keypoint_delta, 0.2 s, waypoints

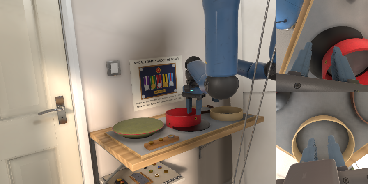R 421 267 1218, -3 100 6, 9 -5 99, 24. L 243 270 1008, -3 100 7, -73 -7 68, 38. Base. Camera 383, -1 15 99, 100 9 0

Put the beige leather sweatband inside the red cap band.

R562510499505501502487499502 L598510588515499513493501495 B500500500
